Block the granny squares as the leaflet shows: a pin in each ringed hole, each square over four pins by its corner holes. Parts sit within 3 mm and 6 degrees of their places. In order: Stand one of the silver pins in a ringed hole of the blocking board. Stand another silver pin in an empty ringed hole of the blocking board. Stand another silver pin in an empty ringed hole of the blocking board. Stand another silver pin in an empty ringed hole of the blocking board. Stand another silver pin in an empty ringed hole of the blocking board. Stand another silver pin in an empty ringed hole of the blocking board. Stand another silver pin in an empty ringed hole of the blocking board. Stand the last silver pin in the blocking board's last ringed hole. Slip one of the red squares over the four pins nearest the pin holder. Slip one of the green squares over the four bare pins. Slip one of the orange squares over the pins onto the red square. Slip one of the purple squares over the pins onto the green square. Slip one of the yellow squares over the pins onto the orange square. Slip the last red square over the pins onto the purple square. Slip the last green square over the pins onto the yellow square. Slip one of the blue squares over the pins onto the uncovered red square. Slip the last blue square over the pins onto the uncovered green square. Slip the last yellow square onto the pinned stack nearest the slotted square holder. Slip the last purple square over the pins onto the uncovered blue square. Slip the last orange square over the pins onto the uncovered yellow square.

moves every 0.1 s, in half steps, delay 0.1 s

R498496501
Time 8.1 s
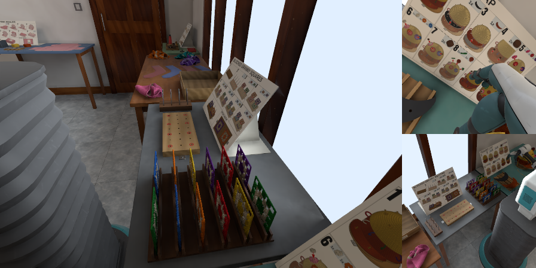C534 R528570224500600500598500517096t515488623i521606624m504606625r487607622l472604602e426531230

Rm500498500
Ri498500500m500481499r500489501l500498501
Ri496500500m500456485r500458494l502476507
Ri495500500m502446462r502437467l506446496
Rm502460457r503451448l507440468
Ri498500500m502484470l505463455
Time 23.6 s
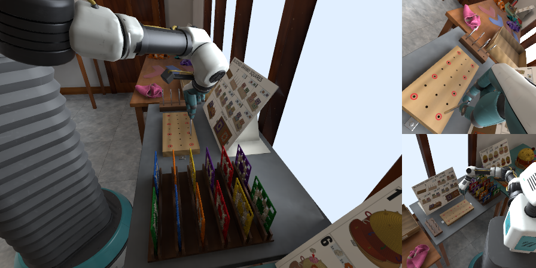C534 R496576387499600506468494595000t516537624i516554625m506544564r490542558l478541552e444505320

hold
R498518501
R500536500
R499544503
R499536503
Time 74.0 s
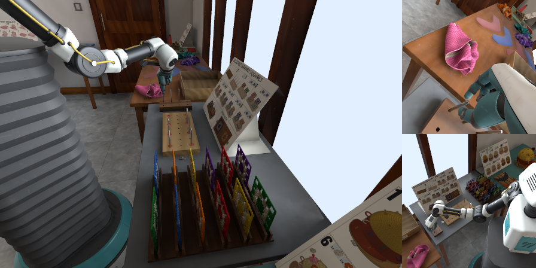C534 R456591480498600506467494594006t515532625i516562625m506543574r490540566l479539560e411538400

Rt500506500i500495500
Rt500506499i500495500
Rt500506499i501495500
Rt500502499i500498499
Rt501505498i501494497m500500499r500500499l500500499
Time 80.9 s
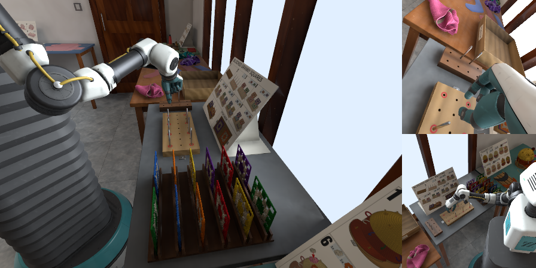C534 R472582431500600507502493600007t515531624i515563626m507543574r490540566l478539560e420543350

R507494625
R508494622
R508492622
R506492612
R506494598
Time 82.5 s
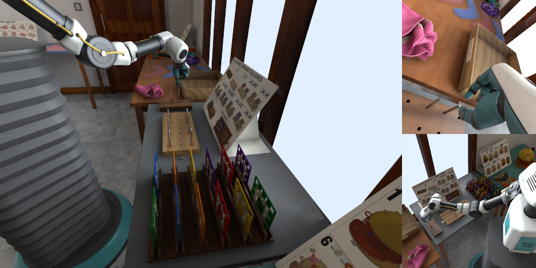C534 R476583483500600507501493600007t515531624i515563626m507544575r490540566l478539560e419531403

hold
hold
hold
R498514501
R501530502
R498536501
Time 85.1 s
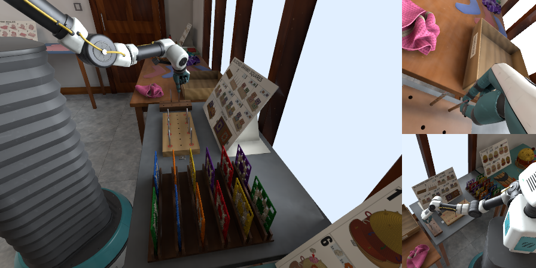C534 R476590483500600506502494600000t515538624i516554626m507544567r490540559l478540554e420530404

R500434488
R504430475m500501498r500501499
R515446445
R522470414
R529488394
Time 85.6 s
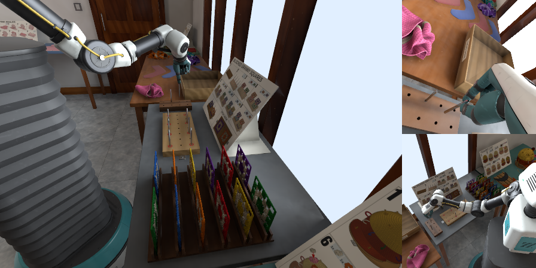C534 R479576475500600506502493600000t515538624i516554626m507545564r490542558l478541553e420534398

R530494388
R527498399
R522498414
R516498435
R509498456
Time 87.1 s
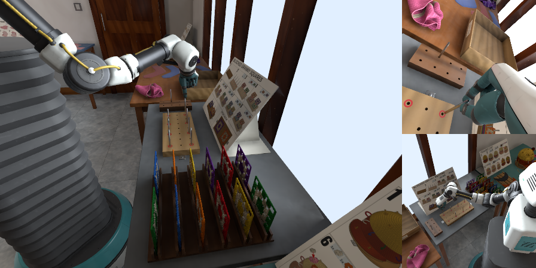C534 R487582446500600506502494600000t515538624i516554626m507545564r490542558l478541553e428539369

R497516499
R497506499
hold
hold
R496506500
R496514498
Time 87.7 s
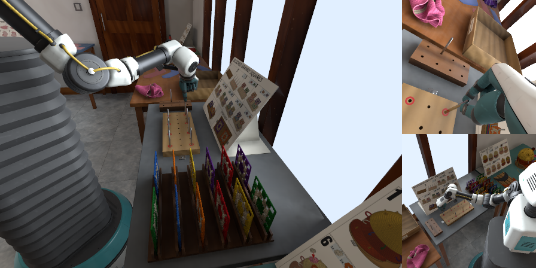C534 R487587446500600506502494600000t515538624i516554626m507545564r490542558l478541553e427539369

R496520498
R496516498t501506498i501493498
R497508499t500502499i500498499
Rt500499500i500501500
Rt500497500i500503500
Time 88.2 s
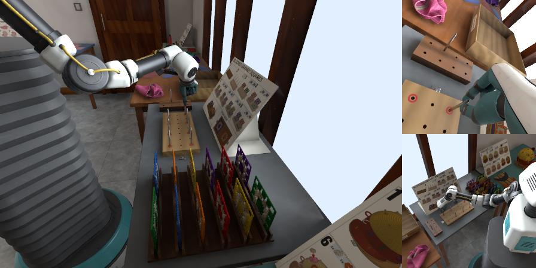C534 R487591445500600506502494600000t515538624i516555626m507545564r490542558l478541553e426539370

Rt500495500i499505500
R497498499t500492500i499509499m500501503r500500503l500500502
Rt500496500i499506499m500499507r500500504
Rm500500505r500499503l500499505
Rr500500502
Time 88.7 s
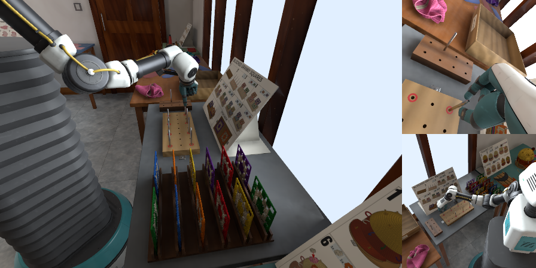C534 R487591445500600506502494600007t514531624i515561625m507545566r490541559l478541554e426539370

Ri500499500m499500502r500500502l501499504
hold
Rm500500502r499500502
Rm500500502r499500502
R497492499r500500502
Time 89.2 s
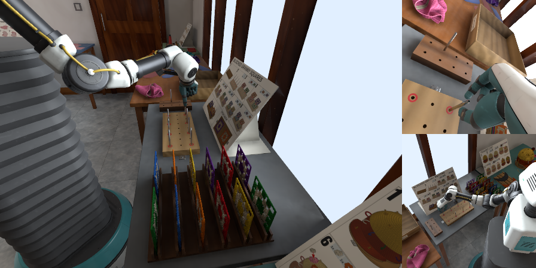C534 R487591445500600506502494600008t515531624i515562625m506544572r490541564l479539559e426539370

R497474499
R495454503m500499501r500499501
R485448522
R470454547m500500501
R452470573
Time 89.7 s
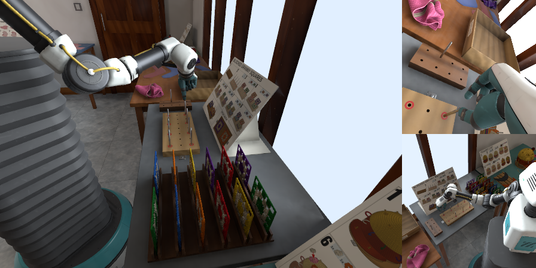C534 R486583448500600507502493600007t515531624i515562625m506543574r490540566l479539559e426539370

R442484591
R438494598
R439492599
R445492589
R452496573
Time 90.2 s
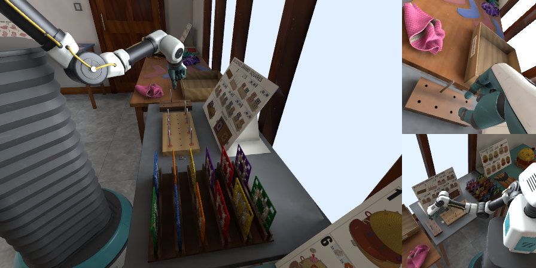C534 R472581472500600506502494600007t515531624i515562625m506544574r490540566l479539559e416540389

R466506549
R481514527
R492512509
hold
hold
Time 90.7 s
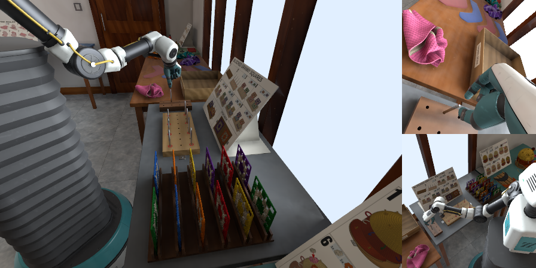C534 R466583481500600506502494600007t515531624i515562625m506544574r490540566l479539559e411538399

hold
R497514502
R498532504
R498536501
R500528500
R499516498
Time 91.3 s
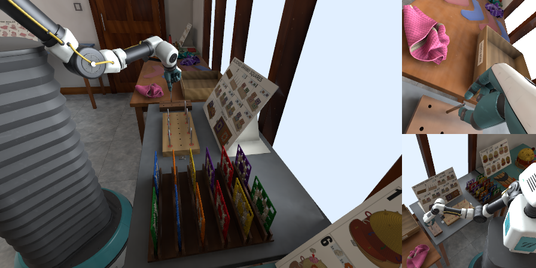C534 R466588482500600506502494600007t515531624i515562625m506544574r490540566l479539559e411538400

R497504499
hold
Rt500505500i500496500
hold
Rt500505500i500496500
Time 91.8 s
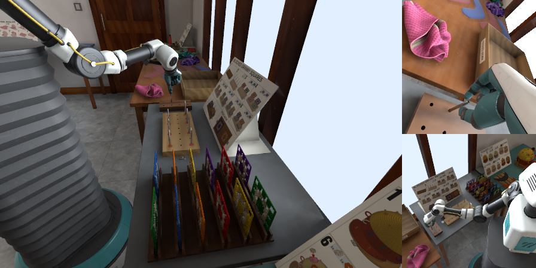C534 R466591482500600506502494600004t515533625i516560625m506544574r490540566l479539559e411538400

Rt500505500i500496500
Rt500505500i500496500
Rt500505500i500495500
Rt500502499i500498499
Rt501506497i501493497m500500498r500500498l500500499
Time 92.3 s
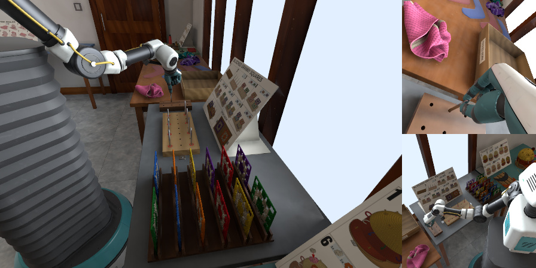C534 R466591482500600506502494600000t515538625i516556626m506544574r490540566l479539559e411538400

Rt501507497m500500497r500500497l500500497
Rt501508498i501493498m500500497r500500497
Rm500500497r500500497l501500497
Rm500500497r500500497
Rm500500497l501501498
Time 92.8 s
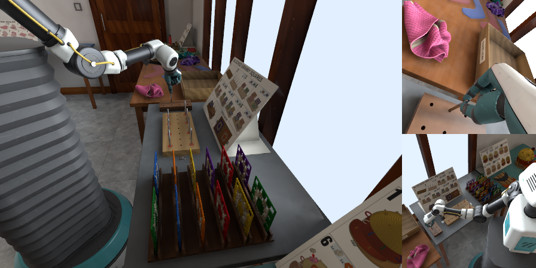C534 R466591482500600506502494600000t515539624i516556626m506544570r490540562l479539556e411538400

R497492499m500500497r500501497l500501498
R497474499
R498452497m500500497l500501498
R499432489
R499430475r500501499
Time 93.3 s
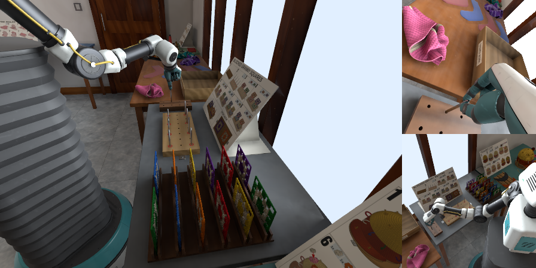C534 R466585481500600507502493600000t515539625i516556626m506544566r490541558l479541553e411538399

R499444443500498500500
R501470409
R504488390
R503496385
R502500395
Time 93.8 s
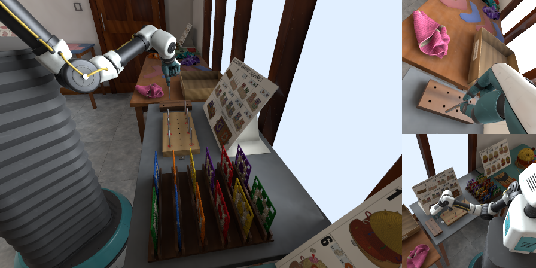C534 R467576461500600507502493600000t515539625i516556626m506544565r490542558l479541552e412544384

R502500407
R500498431
R499498454
R497498479
hold
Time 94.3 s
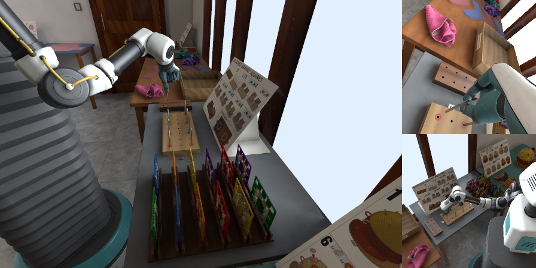C534 R467576442500600507502493600000t515539625i516556626m506544565r490542558l479541552e416545359

R498498501
hold
hold
hold
R500516500
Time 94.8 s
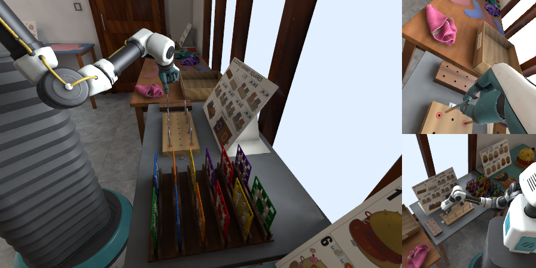C534 R467576442500600507502493600000t515539625i516556626m506544565r490542558l479541552e417545358

R500536500
R497544499
R498536501
R497526499
R497516499
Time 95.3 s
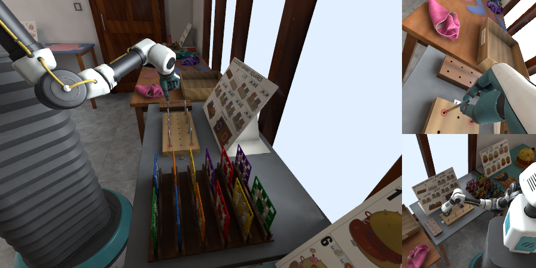C534 R468585442500600506501494600000t515539625i516556626m506544565r490542558l479541552e415546359

R497506499
hold
hold
R498478501
R498456501
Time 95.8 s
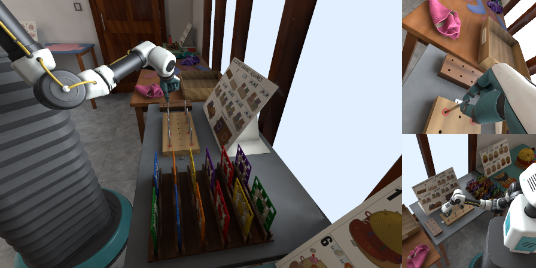C534 R467586442500600507502493600000t515539625i516556626m506544565r490542558l479541552e414546359

R498444501
R497452499
R497470499
R498486501
hold
